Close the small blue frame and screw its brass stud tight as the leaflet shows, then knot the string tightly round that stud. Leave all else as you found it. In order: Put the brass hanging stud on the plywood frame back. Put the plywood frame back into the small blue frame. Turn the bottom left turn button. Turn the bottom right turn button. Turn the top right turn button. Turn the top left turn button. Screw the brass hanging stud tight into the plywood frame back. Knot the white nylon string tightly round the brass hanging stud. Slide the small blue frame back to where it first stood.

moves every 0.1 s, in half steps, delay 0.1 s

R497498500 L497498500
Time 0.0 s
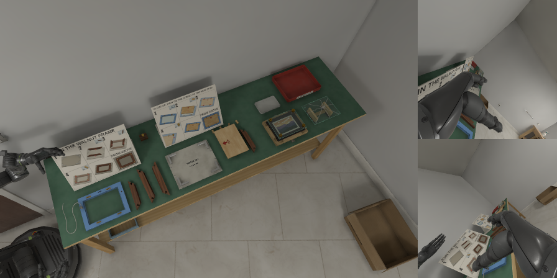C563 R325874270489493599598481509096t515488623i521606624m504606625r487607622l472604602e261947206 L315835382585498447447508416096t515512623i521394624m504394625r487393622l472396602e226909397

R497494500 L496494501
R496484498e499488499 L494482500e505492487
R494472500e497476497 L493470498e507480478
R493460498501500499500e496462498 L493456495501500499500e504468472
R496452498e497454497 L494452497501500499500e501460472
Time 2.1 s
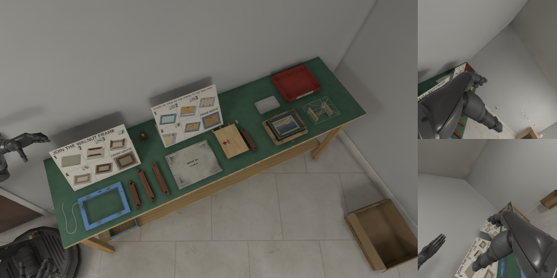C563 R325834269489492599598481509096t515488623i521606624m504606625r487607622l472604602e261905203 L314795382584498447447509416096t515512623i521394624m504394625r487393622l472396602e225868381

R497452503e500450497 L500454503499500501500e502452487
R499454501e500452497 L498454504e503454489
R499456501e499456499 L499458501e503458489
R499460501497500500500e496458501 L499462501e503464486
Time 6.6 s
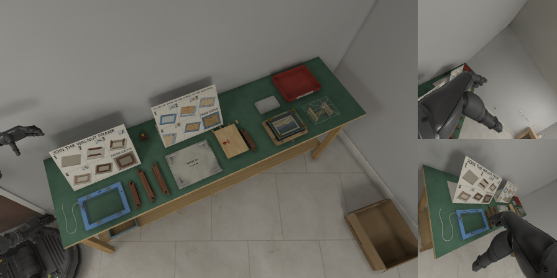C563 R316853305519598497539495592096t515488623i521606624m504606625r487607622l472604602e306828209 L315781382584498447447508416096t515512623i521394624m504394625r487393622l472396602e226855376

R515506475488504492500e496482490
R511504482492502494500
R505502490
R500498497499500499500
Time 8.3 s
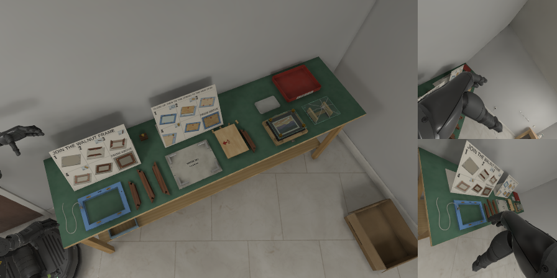C563 R319854300523597490541500591096t515488623i520606624m504599625r487604622l472604602e305825206 L315781382585498447447508416096t515512623i521394624m504394625r487393622l472396602e226855376

Rm502451454r502443458l507439483
Ri497500500m502473459r502465448l506451456
Rr501489468l503479458
Rm500499493r501499490l500497478
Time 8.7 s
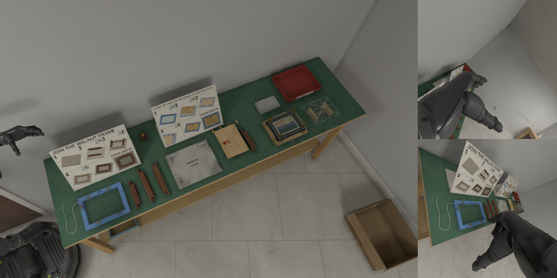C563 R319854300523597490541500591072t515488623i516604624m506545582r489541581l479541585e305825206 L315781382584498447447508416096t515512623i521394624m504394625r487393622l472396602e227855376

Rr501500498l500501492
Rr500500498
Rr500500496l500501497 B500497502
Rr500500498 B499492506
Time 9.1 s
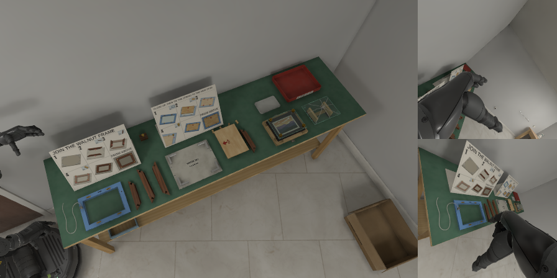C563 R319854300523597490541500591072t515488623i515605624m506544575r490540569l479539561e305825206 L315781382584498447447508416096t515512623i521394624m504394625r487393622l472396602e227855376

Rr500500498 B498486511
B498481516
B498475520
B497470523
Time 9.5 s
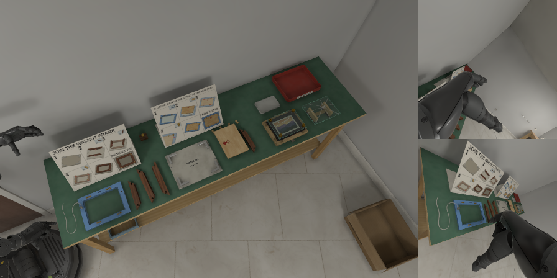C563 R321854300524597490538500592072t515488623i515605624m506544575r490540566l478539559e310825205 L314781382586498449449508414096t515512623i521394624m504394625r487393622l472396602e227855372

B496466527
B496462531
B496456535
B496453537
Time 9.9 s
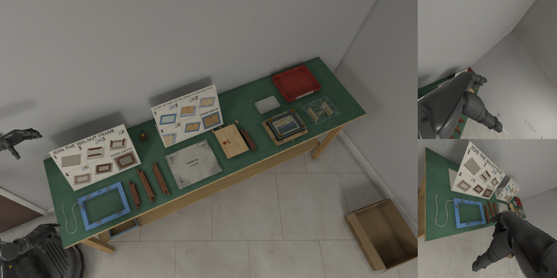C563 R329854297524597493529500596072t515488623i515605624m506544575r490540566l478539559e329825202 L314781378590498457458508410096t515512623i521394624m504394625r487393622l472396602e228855359

R500498497 B496449540
B496446543
B496443545
B495440547
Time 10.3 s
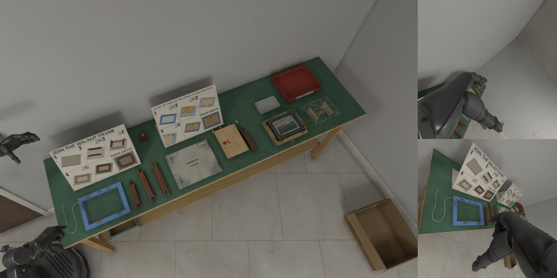C563 R338854295525597495519500598072t515488623i515605624m506544575r490540566l478539559e345825200 L315781374594498467467508406096t515512623i521394624m504394625r487393622l472396602e231855348

B495439548
B495438549
B495437550
B495436551
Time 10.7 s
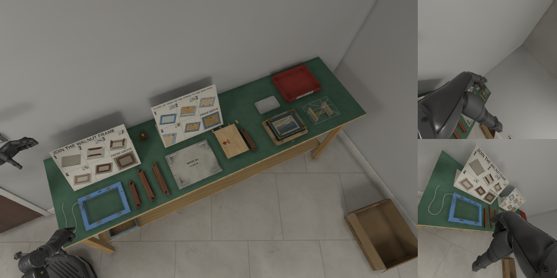C563 R350854293525597499505500600072t515488623i515605624m506544575r490540566l478539559e371825201 L316781368598498481481508402096t515512623i521394624m504394625r487393622l472396602e237855331

B495436551
B496436551
B496437550
B495439549
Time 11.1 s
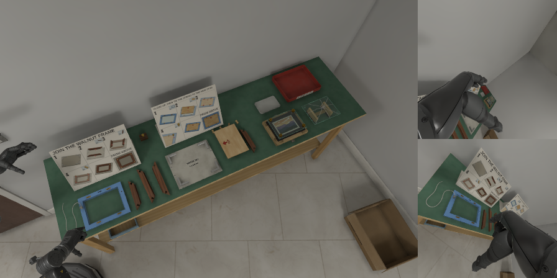C563 R365854294525597503488500599072t515488623i515605624m506544575r490540566l478539559e405825208 L319781362600498498498508400096t515512623i521394624m504394625r487393622l472396602e248855310

B495441547
B495442546
B496446543
B496449541
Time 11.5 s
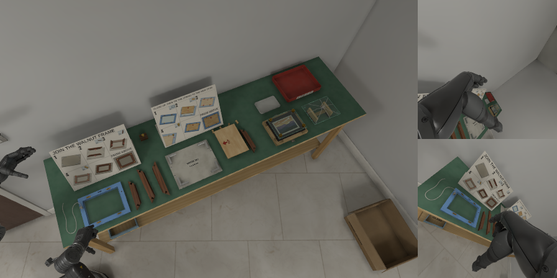C563 R375854297525597506476500597072t515488623i515605624m506544575r490540566l478539559e422825215 L321781358599498510510508401096t515512623i521394624m504394625r487393622l472396602e255855299

B496452538
B496456534
B496461531
B497466528
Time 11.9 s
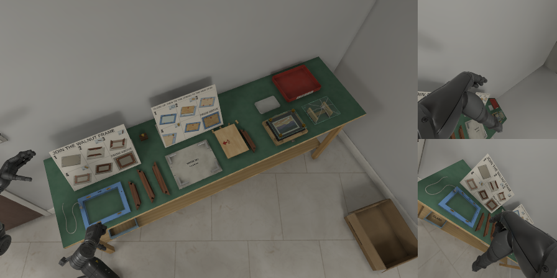C563 R385854300524597509465500594072t515488623i515605624m506544575r490540566l478539559e441825224 L324781355598498522522508403096t515512623i521394624m504394625r487393622l472396602e265855289

B497470524
B497475520
B498480516
B499485511
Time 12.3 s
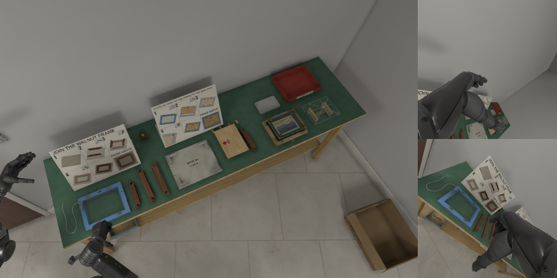C563 R390854303523597511458500591072t515488623i515605624m506544575r490540566l478539559e452824231 L325781353596498529529508405096t515512623i521394624m504394625r487393622l472396602e272855283

B499491507
hold
B501497502
B502493505
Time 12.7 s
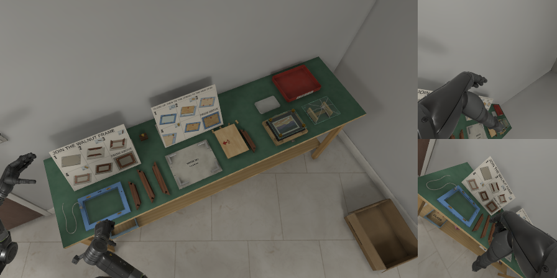C563 R393855304523597511456500590072t515488623i515605624m506544575r490540566l478539559e455824234 L327781353595498531531508405096t515512623i521394624m504394625r487393622l472396602e274855281

B504487509
B506481513
B507475517
R504500499500500500500 B509470521
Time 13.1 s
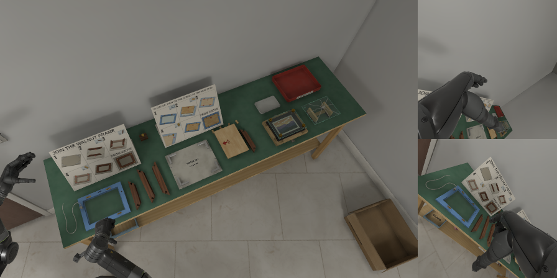C563 R394854307523597512454500589072t515488623i515605624m506544575r490540566l478539559e460825238 L326781354594498533533508406096t515512623i521394624m504394625r487393622l472396602e278855281

B511466523
B513461527
B514457530
B515454533
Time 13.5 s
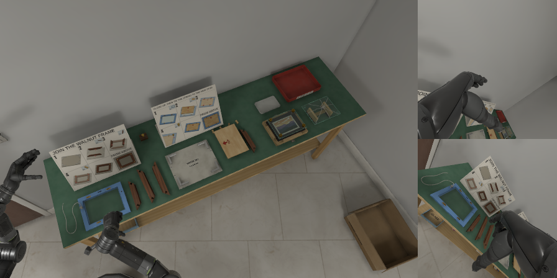C563 R401854315522597514448500585072t515488623i515605624m506544575r490540566l478539559e471825251 L331781358592498540540508409096t515512623i521394624m504394625r487393622l472396602e287855282

B516450535
B517447538
B519444540
B519442541
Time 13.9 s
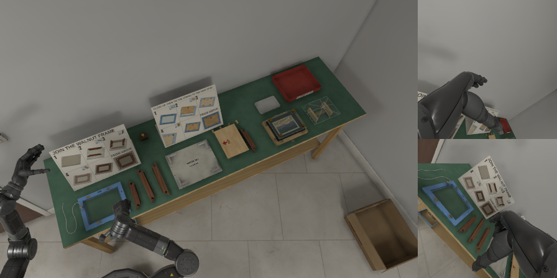C563 R410854329520597516439500579072t515488623i515605624m506544575r490540566l478539559e486825273 L336781364587498549549508413096t515512623i521394624m504394625r487393622l472396602e300855284

B520439542
B520439543
B521438543
B521437544
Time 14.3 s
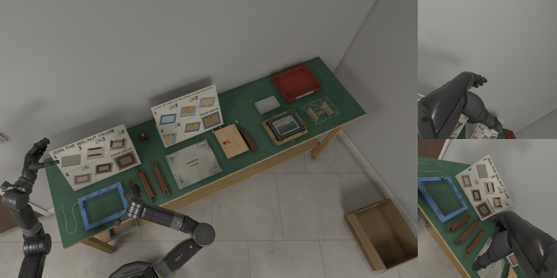C563 R420854348518597518429500571072t515488623i515605624m506544575r490540566l478539559e502825301 L341781373580498560560508420096t515512623i521394624m504394625r487393622l472396602e315855289

B522436545
B521438544
B520439543
B520440542
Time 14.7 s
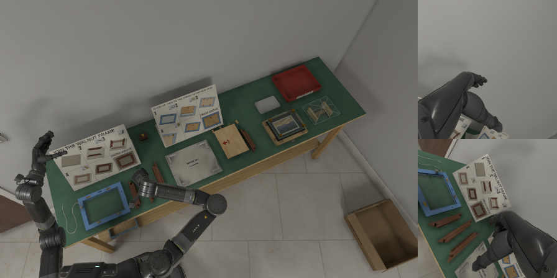C563 R426854368516597520421500561072t515488623i515605624m506544575r490540566l478539559e514825333 L345781383572498570570508429096t515512623i521394624m504394625r487393622l472396602e330855296

B519443540
B519445539
B517448537
B516451534
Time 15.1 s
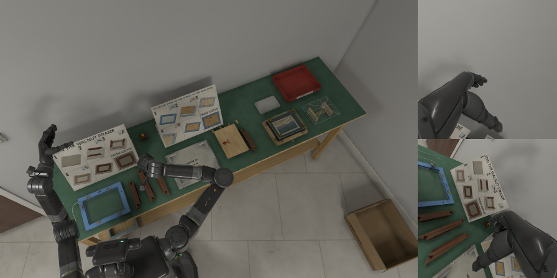C563 R430854389513597522413500550072t515488623i515605624m506544575r490540566l478539559e522825370 L348781393561498579579508439096t515512623i521394624m504394625r487393622l472396602e346855306

B514455531
B513459529
B512463526
B511467523
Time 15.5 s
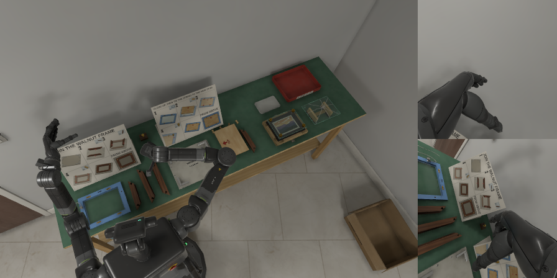C563 R432855403511597523409500542072t515488623i515605624m506544575r490540566l478539559e524824387 L349781400555498584583508445096t515512623i521394624m504394625r487393622l472396602e353855311

B508473519
B507478516
B505483512
B503488508
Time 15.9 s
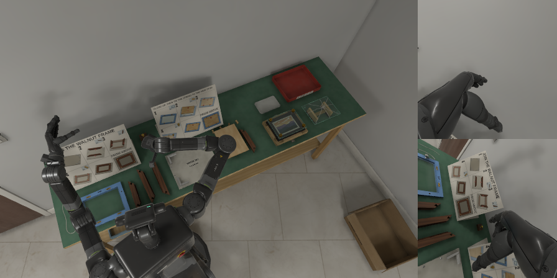C563 R431855412509597524407500537072t515488623i515605624m506544575r490540566l478539559e525824402 L349781405550498587587508451096t515512623i521394624m504394625r487393622l472396602e359855316

B502494504
hold
hold
hold
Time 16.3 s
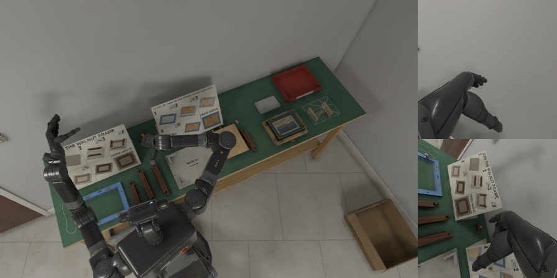C563 R431854415509597524407500535072t515488623i515605624m506544575r490540566l478539559e525824406 L349781406548498587587508452096t515512623i521394624m504394625r487393622l472396602e360855318

hold
hold
R498508510t500503501i500493502 L502508490498500504500e484504485
R492520521t500509501i500487501 L498522480495498510500e465510465
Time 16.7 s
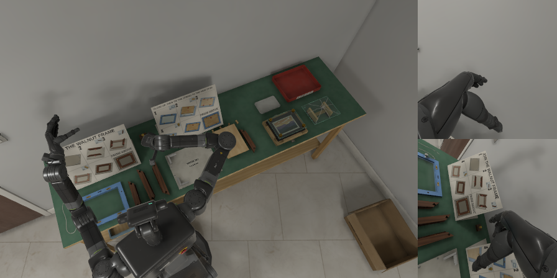C563 R431854415509597524406500535072t515488623i515605624m506544575r490540566l478539559e525825406 L349781405548498587587508452096t515512623i521394624m504394625r487393622l472396602e360855318

R484540539500502500500t500511501i500485501 L493542463489496518500e445518437
R479556554500504500500t500511500i500489500 L494558452485494525500e436520418
R473566571t500512500i500489500 L494574443482494530500e443526414
R470566579501504501500t500513500i500488500 L498582442479494533500
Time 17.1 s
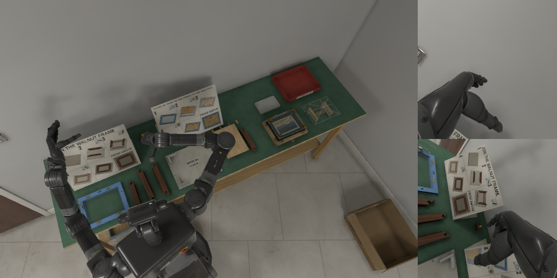C563 R429862422509597523407500537052t515500624i515589625m506544575r490540566l478539559e524827407 L348789400546508589587514454096t515512623i521394624m504394625r487393622l472396602e351858308

R464560588t500513500i500489500 L500584441479496536500
R459552589t500511500 L500582441480494535500
R455552587t500510500i500495500 L498582439480494535500
R453558579t500501500i500495499 L497582440479494533500
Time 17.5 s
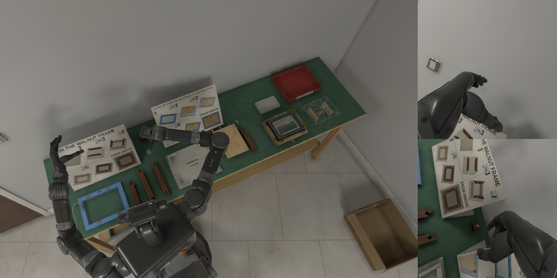C563 R422874439510597523408500538029t515515624i515576626m506544575r490540566l478539559e517832409 L348806389537530588585528455096t515512623i521394624m504394625r487393622l472396602e345865292

R450570567t501511498i502484497m500500497r500501498l501500499 L498582439477494534500
R451580556t500502500i500498500m501500500r500501500l501500500e435532509 L500584441477494534500
R451586547t500507499i500495499m501500500r500500499e436534504 L498582442479494533500
R453588543t499498501i498506501m500500501r500500501l500500501e433534501 L498584442480494535500
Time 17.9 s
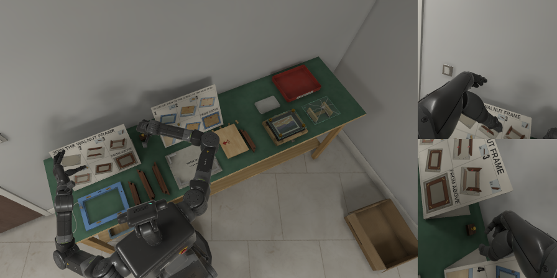C563 R413887453510597523408500538015t516524624i516565624m506544573r490540565l479539559e506838411 L347823378524549584579540454096t515512623i521394624m504394625r487393622l472396602e342871277

R455582536i499504501 L500584441480494535500
R460570531 L501584442479494533500
R468558527 L501584442479494533500e505508414
R474546522 L500586443477494534500
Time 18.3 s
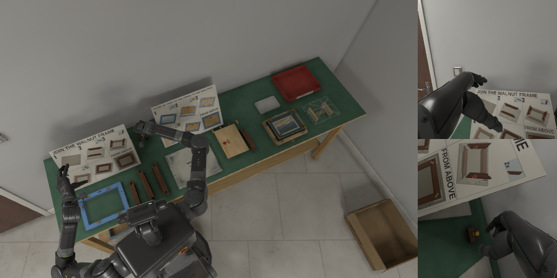C563 R404904461510597523408500538020t515523625i515570625m506544574r490540566l479539560e493844411 L346840367507564577570551451096t515512623i521394624m504394625r487393622l472396602e343875260

R482532513 L501584442479494536500
R488518508 L501584445480494535500
R496508504 L502586443479494533500
L501586445479494533500
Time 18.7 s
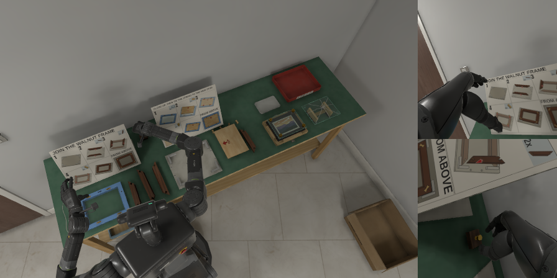C563 R400911465510597523408500538020t515522625i515571626m506544574r490540566l479539560e486848410 L345858356488573567559559446096t515512623i521394624m504394625r487393622l472396602e346877244

L502582446479494533500
L502576452482494530500e527500440
L500560462486494523500
L501540475489496515500
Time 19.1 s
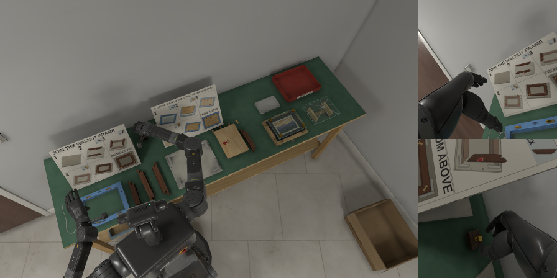C563 R400912465509597524408499538020t515522625i515571626m506544574r490540566l479539560e486848410 L344876344467577555547564439096t515512623i521394624m504394625r487393622l472396602e352877228

L501520486
hold
L501500499500500500500
hold
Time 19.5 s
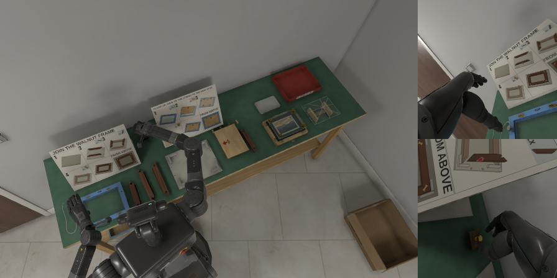C563 R400912465509597524408500538020t515522625i515571626m506544574r490540566l479539560e486848410 L344880342462577552545564438096t515512623i521394624m504394625r487393622l472396602e353877227

L501498499
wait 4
R503496500 L503496497
hold
hold
hold
R500504503
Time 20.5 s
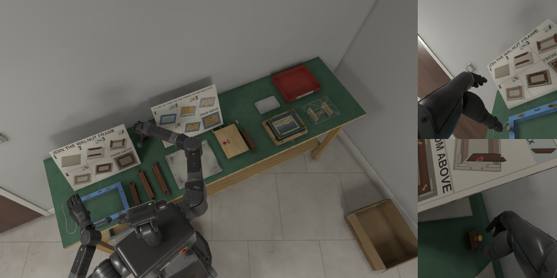C563 R400912465509597524408500538020t515522625i515571626m506544574r490540566l479539560e486848410 L344879342463577552545564438096t515512623i521394624m504394625r487393622l472396602e353877227

R500510506t500502500i500499500
R500518508t500506499i500495499r500500499l500500499
R500524508t500503500i500498500r500499500l500499500
R498526507r500499500l500499500
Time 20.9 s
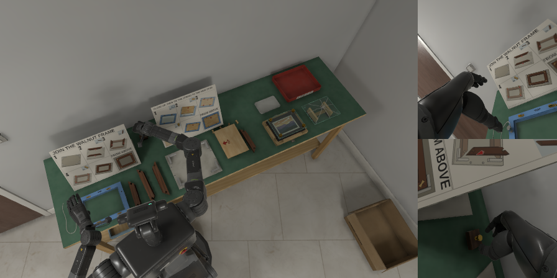C563 R400914466509597524408500538017t515525624i515569625m506544574r490540566l479539560e484849409 L344879342463577552545564438096t515512623i521394624m504394625r487393622l472396602e353877227

R501524504t500499500r500500501l500500501
R501518501r500501500l500501500
R501512499
hold
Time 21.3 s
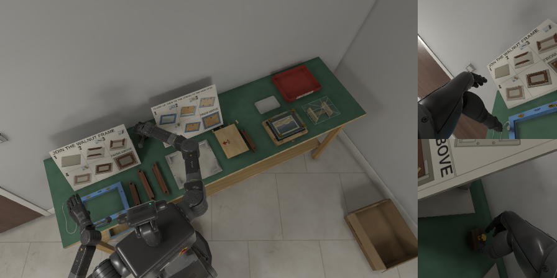C563 R400919468509597524408500538016t515525624i515569626m506544574r490540566l478539560e482852408 L344879342463577552545564438096t515512623i521394624m504394625r487393622l472396602e353877227

hold
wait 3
R500498497
Rt500502500i500496500
Rt500504500i500494500
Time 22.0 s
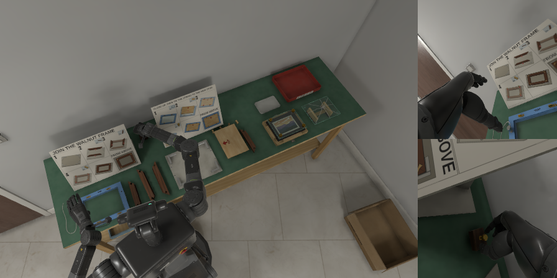C563 R400920467509597524408499538015t515526624i515568626m506544574r490540566l478539560e482852408 L344879342463577552545564438096t515512623i521394624m504394625r487393622l472396602e353877227

Rt500504500i500494500
Rt500504500i500494500
Rt500504500i501494500
Ri501494500
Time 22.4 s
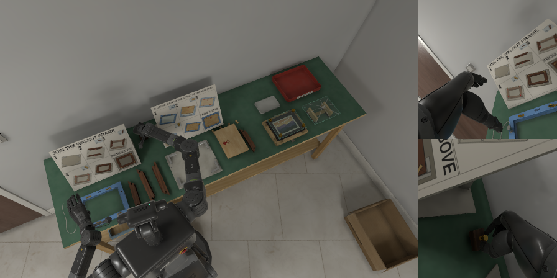C563 R399920467509597524408500538006t515531624i516560626m506544574r490540566l478539560e482852408 L344879342463577552545564438096t515512623i521394624m504394625r487393622l472396602e353877227

Rt500499500i500498499
Rt501505499i501493498r500500499
Rt501511497i502489496m500500497r500500497l501500497
Rt501516495i502487495
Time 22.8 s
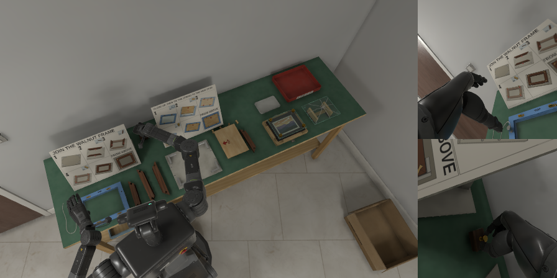C563 R399920467509597524408500538005t515531624i516558626m506544574r490541566l478539559e482852408 L344879342463577552545564438096t515512623i521394624m504394625r487393622l472396602e353877227

Ri502487495m500500497r500500497
Ri502486495m500500497r500500497l501500498
Rt502514496m500500497r500500497l500500498
Rm500500497r500500497l500500498
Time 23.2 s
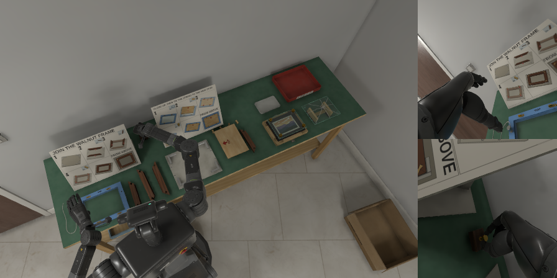C563 R399920467509597524408500538004t515532624i516558625m506544569r490540562l479539556e482852408 L344879342463577552545564438096t515512623i521394624m504394625r487393622l472396602e353877227

Rm500500497r500500497l500500498
hold
R501496499m500500497r500501498l500501498
R501492499
R501488499
